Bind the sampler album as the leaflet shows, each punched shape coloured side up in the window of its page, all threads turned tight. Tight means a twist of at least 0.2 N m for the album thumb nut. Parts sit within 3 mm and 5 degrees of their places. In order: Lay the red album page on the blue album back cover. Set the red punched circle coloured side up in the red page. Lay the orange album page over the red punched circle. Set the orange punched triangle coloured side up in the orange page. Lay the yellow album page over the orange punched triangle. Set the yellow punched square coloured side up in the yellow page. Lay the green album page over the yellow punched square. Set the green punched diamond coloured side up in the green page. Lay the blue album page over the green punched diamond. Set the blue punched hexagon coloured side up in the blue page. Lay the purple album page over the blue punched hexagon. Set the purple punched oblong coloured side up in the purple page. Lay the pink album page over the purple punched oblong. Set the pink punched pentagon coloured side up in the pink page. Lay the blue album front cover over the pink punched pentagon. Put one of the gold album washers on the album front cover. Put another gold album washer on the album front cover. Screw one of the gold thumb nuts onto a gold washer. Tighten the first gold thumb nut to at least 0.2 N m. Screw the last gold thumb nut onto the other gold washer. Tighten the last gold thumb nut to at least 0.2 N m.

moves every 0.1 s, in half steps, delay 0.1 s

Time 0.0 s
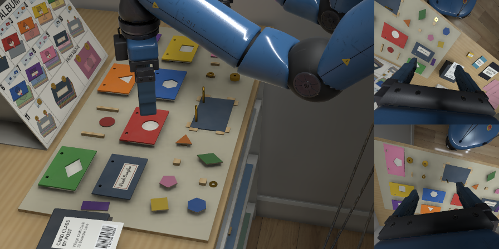C538 R520682579500600500515500401094e580648533 L484662481500600500515500401094e553627446

hold
R497500497 L497500497
R492500492500498500500 L494500491
R474498475500494500500 L483498471
R452498454500488500500 L469498446
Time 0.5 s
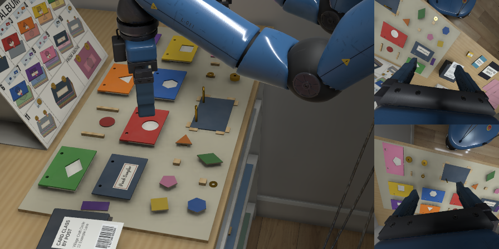C538 R519682578500600500517500401094e580648533 L483662479500600500515500401094e552627446

R439500432500484500500 L457500422
R431500413500482500500 L452500406
R429498399500480500500 L451500396
R434498392498480500500 L457500393
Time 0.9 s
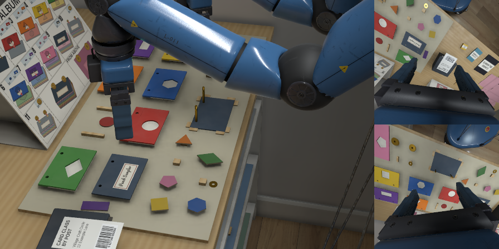C538 R505682561500600500529500404094e576648532 L474662461500600500515500401094e548626439

R445500387498480500500 L465500401
R453498384499480502500 L473498412
R461500378499480502500 L483498434
R469498374498480500500 L491498463
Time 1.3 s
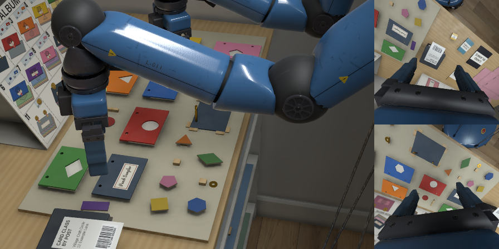C538 R494682536500600501543500410094e570647529 L467662440500600500515500401094e544624430

R478500370498480500500 L496500484
R488500367498480500500 L499500496
R499500365498480500500
R509498362498480500500
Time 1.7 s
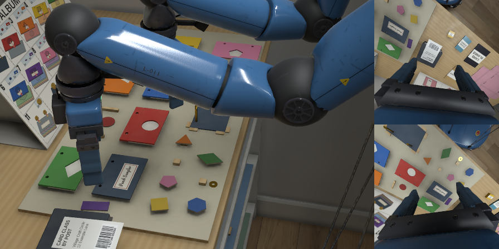C538 R490682507500600501556500417094e566646522 L466662437500600500515500401094e543623427

R515498371498480500500
R521498388498482500500
R520500419498488500500
R512500454498494500500
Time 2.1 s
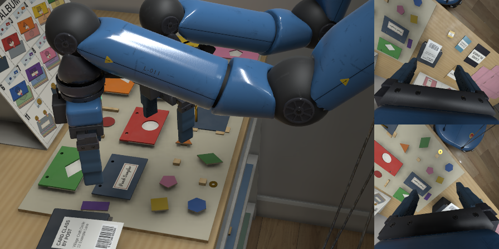C538 R494682481500600501567501426094e564644515 L466662437500600500515500401094e543623427

R506500482
hold
hold
R500500500
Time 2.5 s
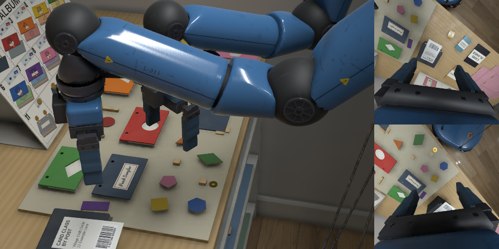C538 R495682477500600500568500427094e564644513 L466662437500600500515500401094e543623427

hold
B501496495
B502487483
B504474468
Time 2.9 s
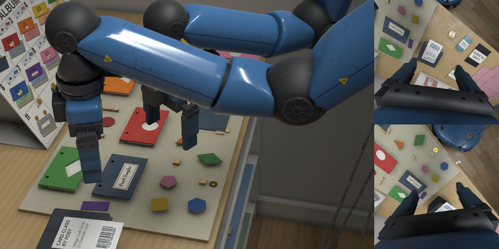C538 R495682479500600500567500426094e564644514 L466662439500600500514500401094e543623428

B506462454
B507452443
B506446435
B506443431
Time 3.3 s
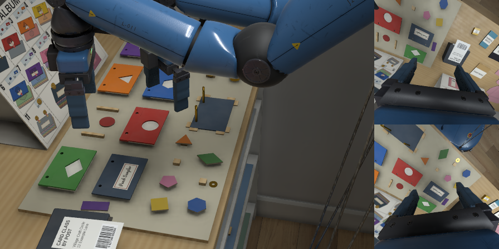C538 R492682522500600500553500415094e566644544 L456663488500600500496500400094e530623464

B506445433
B506451439
B505459448
B504469460
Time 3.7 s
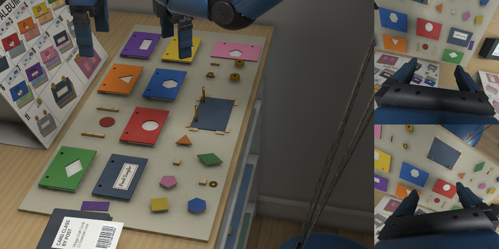C538 R498682567500600499536499407094e575644574 L456662541500600499478499403094e524623502

B503481476
hold
hold
hold
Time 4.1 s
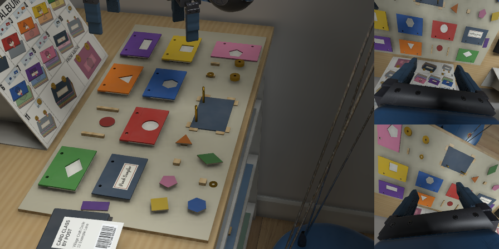C538 R501682577500600499532499405094e578644580 L458662552500600499474499404094e524623511

hold
hold
hold
hold
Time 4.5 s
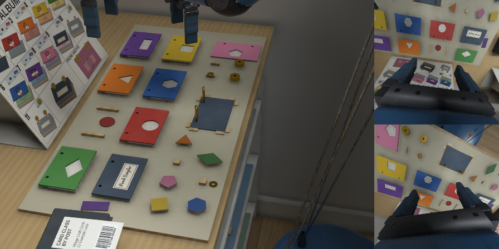C538 R500682575500600500533500405094e577644580 L457662550500600500474500404094e524623510

hold
hold
hold
R496500491500494500500 L498504490500500500460
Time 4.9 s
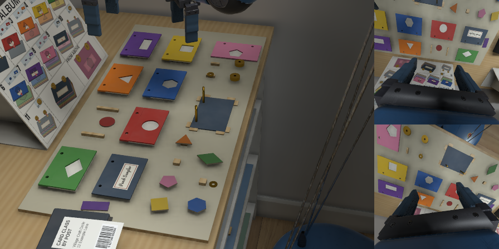C538 R500682575500600500533500405094e577644580 L457662551500600500474500404094e524623510

R488504482500484500500 L494514481500500500460
R467512456500462500500 L483536453500500500460
R446520428500440500500 L472560422500500500460
R430528403500420500500 L461582394500500500472
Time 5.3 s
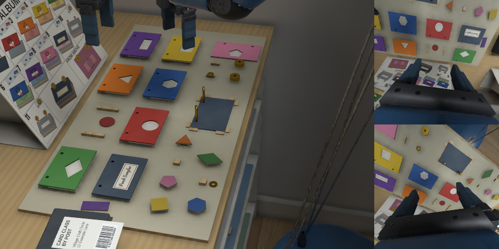C538 R495684568500600500552500414094e574643578 L455668543500600500474500404067e524625507

R423532389500410500500 L458594380
R426528394500416500500 L462586388
R438522412500428502500 L468570407
R463512445500454502500 L478542441500498502500
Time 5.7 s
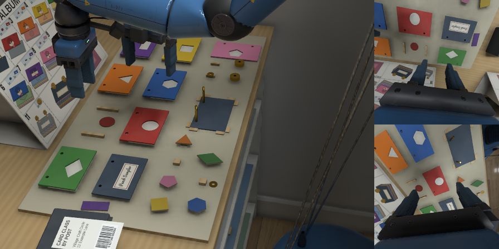C538 R480691546501600501592499461094e558634569 L447687519501600500474500404046e523628496

R482504475499476502500 L492518473
R494500493 L498502492
R500500500498498500500
hold
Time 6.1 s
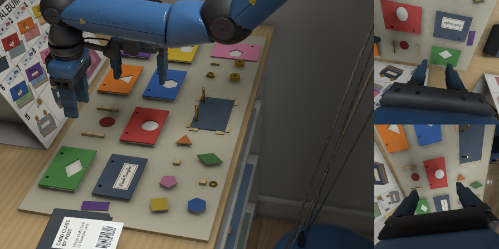C538 R476692540500600500597500477094e552629564 L445691513500600500474500403046e522628492

hold
hold
L500500500
R502502501 L500502502
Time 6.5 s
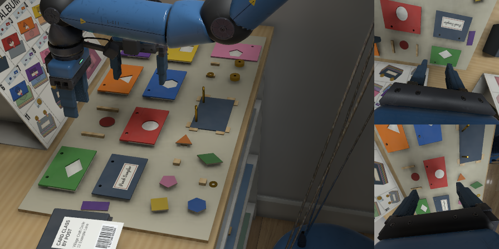C538 R476692540500600500597500477094e552629564 L444691513500600500475500403046e522628492

R502512501e502516500 L502512501e500514500
R500528502e500532500 L502528501e500530500
R500542500e500540500 L500542500e500540500
R500550498e500540500 L498550499e498540500
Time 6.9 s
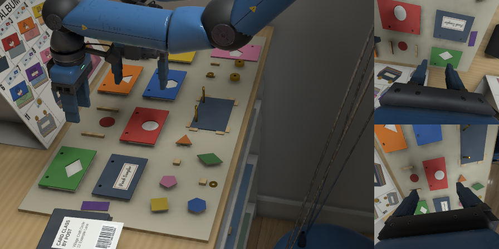C538 R476696540500600500597500477094e552632565 L445696513500600500475500403046e522631492

R500550498e500540500 L500550498e498540500
R500542500e500540500 L500542500e500540500
R500536502e500542500 L502536501e500540500
R502538501e500540500 L502538501e500540500
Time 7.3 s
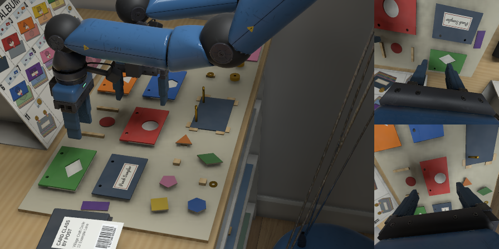C538 R476708540500600500597500477094e552643564 L444707513500600500475500403046e522643492

R502538500e500540500 L502538500e500538500
R500538500e500540500 L500538500e498538500
R500536500e500540500 L500538500e500540500
R500536500e500540500 L500536500e500540500
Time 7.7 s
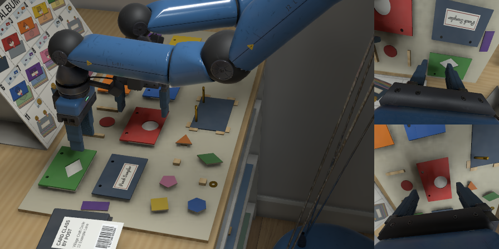C538 R476716540500600500597500477094e552650564 L445715513500600500475500403046e522649492

R500530500e500540500 L500528500e500540500
R500516500e500530500 L500514500e500528500
hold
hold
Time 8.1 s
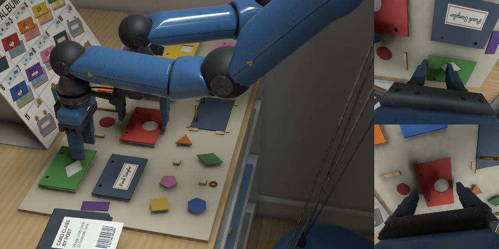C538 R476721540500600500597500477094e552658565 L444720513500600500475500403046e522657492

hold
R502500500
hold
R500504500
R502510501
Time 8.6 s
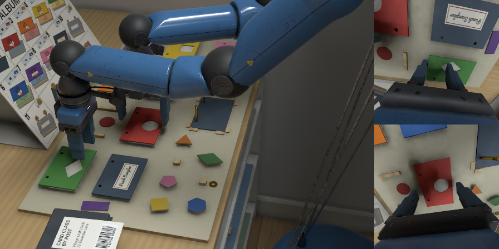C538 R476721540500600500597500477094e552658565 L445720513500600500475500403046e522657492

R503514503
R502520501500500500494
R502520500
R500512500
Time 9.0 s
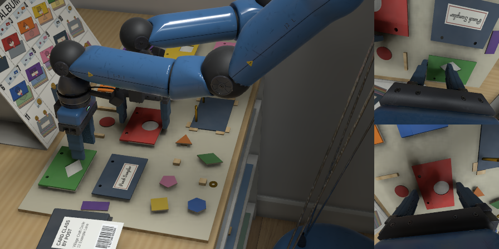C538 R476724541500600500597500477094e552658565 L445720513500600500475500403046e522657492

R500506500
hold
hold
R500498500500500502497
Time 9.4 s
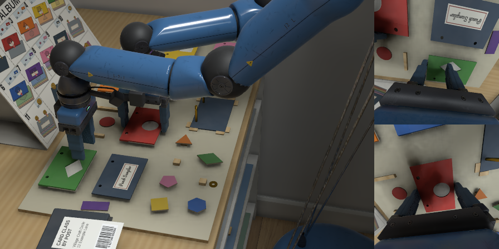C538 R476726541500600500597500477088e552658565 L445720513500600500475500403046e522657492

hold
hold
R500500500500500500492
hold
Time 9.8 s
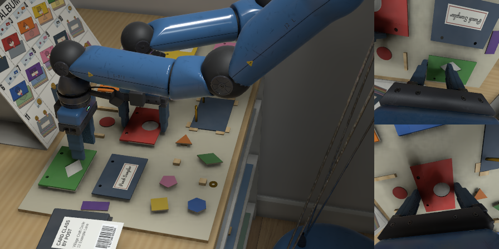C538 R476725541499600500597501477083e552658565 L445720513500600500475500403046e522657492

hold
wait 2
R500500500500500500490
R500500502
hold
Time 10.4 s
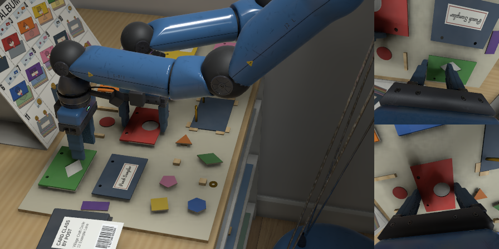C538 R476725541499600500597501477083e552658565 L445720513500600500475500403046e522657492

hold
R502498501
R504486501
R509470502
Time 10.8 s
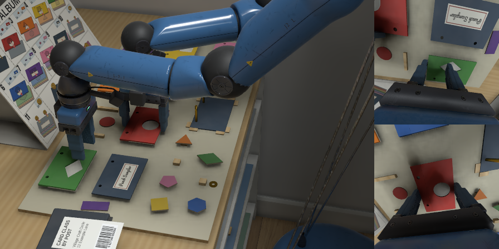C538 R477725541500600500597501477083e553658565 L445720513500600500475500403046e522657492

R527450508 L504500507
R549440515 L506500519
R577458523 L512498544
R597482531 L519498572
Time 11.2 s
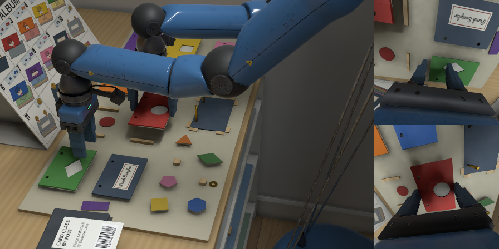C538 R484714543499600500597501477083e559663567 L445720516500600500475500403046e522657493

R607496535 L524498597
R607498535 L527498607
R597500531 L527500598
R582502526 L521502583
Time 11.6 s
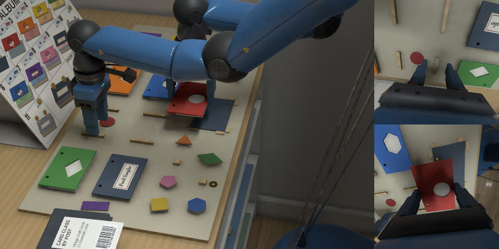C538 R506713551499600500597501477083e579673573 L450720537500600500474500403046e523655502

R553502516 L514504552
R527502508 L506504527
R511500502
hold
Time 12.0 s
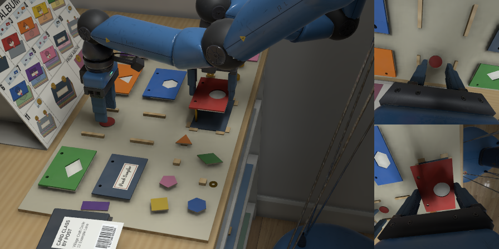C538 R516713554499600500597501477083e590676577 L453721547500600500475500403046e522652508

hold
hold
hold
R500500500
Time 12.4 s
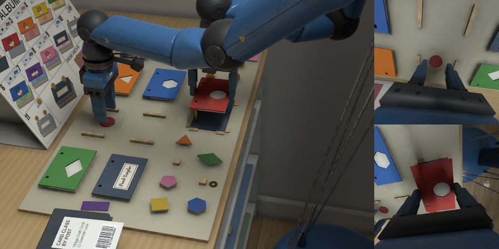C538 R517713554500600500597500477083e590676577 L453721547500600500475500403046e522652508

L500498502
hold
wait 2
R500502500
R500506500502500500500
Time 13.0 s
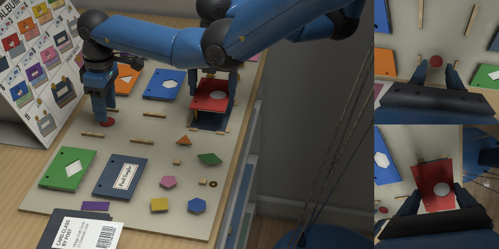C538 R516713554500600500597501477083e590676577 L453721547500600500475500403046e522652509

R502510500
R500512498
R500520500
R500526500 L502500500
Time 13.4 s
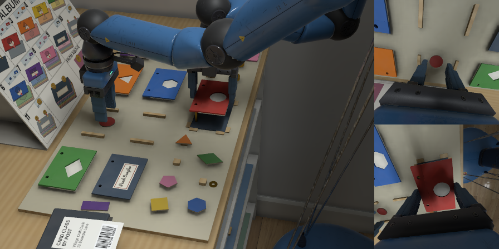C538 R516716554500600501597500477083e590676577 L453721547500600500475500403046e522652509

R502534500 L502508501
R502538500 L500516502
R500534502 L500524500500502500500
R500524502 L500530500500502500496
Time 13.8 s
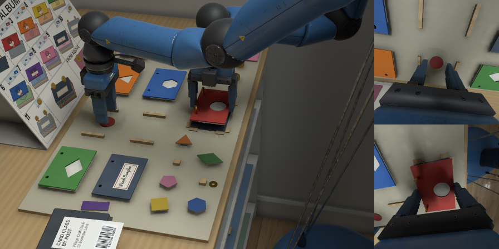C538 R517723554500600501597500477083e592676577 L453723548500600500475500403046e522651509

R500514500 L500524500
R500506500 L500512500
R500502500 L500504500
hold
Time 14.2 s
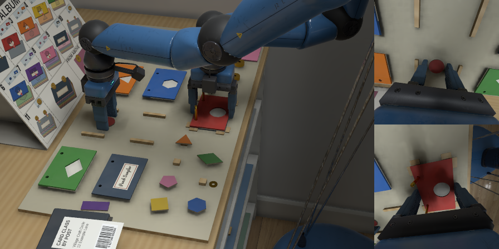C538 R516726554500600501597500477083e592677577 L453728548500600500474500404042e521650510

hold
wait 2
L500502500500500500497
hold
R500500500500500500511 L500502500500500500493
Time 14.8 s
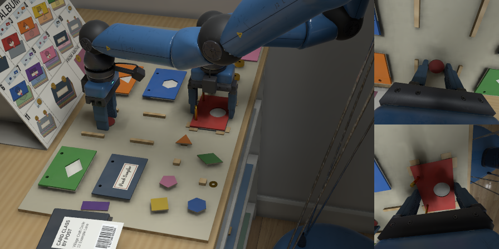C538 R517727554499600501597501477083e592677578 L453728548500600500474500404039e520650510

hold
L500502500500500500497
hold
hold
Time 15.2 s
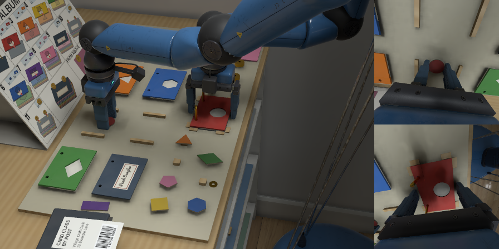C538 R517727554499600501597501477094e593677578 L453728548500600500474500404037e520650510

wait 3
R498486500
R493470504
R475448516
R455436529
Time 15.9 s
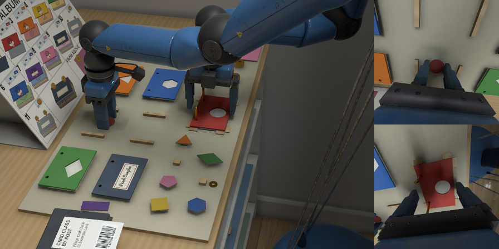C538 R514720556499600501597501477094e590676577 L453728548500600500474500404037e520650510

R430452545
R413478557
R404494563
R400498564500500500500 L500500500
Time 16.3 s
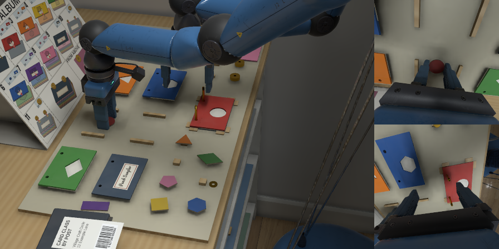C538 R499714565500600501597500477094e578673577 L453728548500600500474500404037e520650510

R400500564 L502488500
R402500564 L504470499
R402498564 L517446502
R404500563 L536430504
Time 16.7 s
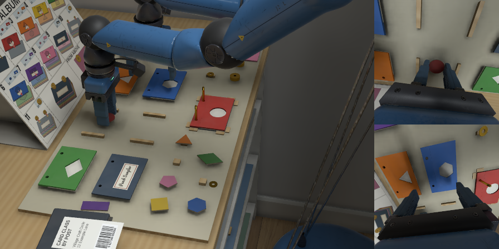C538 R477714579501600500597500477094e559665580 L453723548500600500474500403037e522651509

R416514554 L566446503
R432526544 L590474506
R452530532 L610490507
R473526517 L625496508
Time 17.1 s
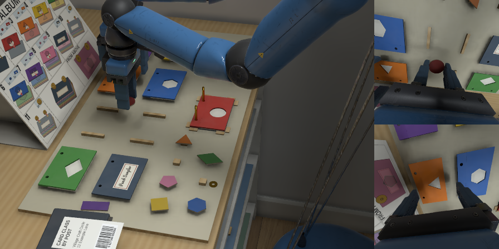C538 R460718590501600500597499477094e540650585 L469714549499600500474500403037e534661506

R489516505 L633500508
L636500510
R502500500500500500500 L633500508
L629502509
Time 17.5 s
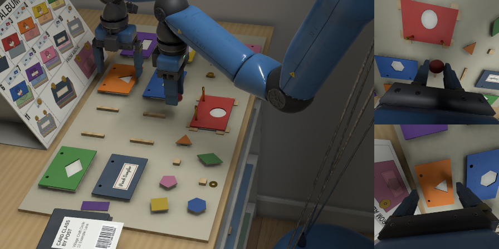C538 R457720592500600500597500477094e535644586 L497713552499600500474500404037e553671499

L609504508
L581506506
L550520503
L521540501
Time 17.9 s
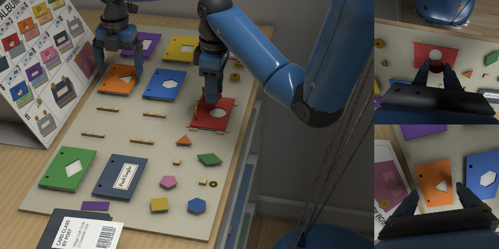C538 R457720592500600500597500477094e535644586 L519715553499600500474500403037e567676492

L506544501
L502534501
R500500500 L500518500
L500506500
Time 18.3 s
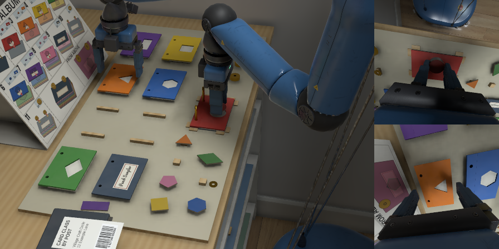C538 R457721592500600500597500477094e535644586 L520723553500600500474500403037e568676491

hold
hold
R500506500 L500504502
R500512498 L500508502
R500518498 L500510502
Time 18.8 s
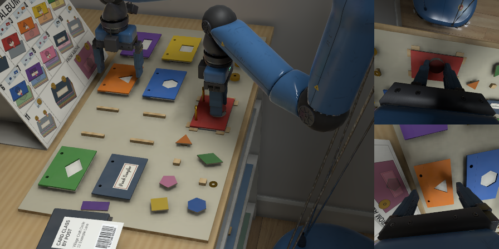C538 R457721592500600500597500477094e535643586 L520723554500600500474500403037e568676491

R500520500500500500494 L500510500
R500516500 L500506500
R500508500 L500504500
R500502500
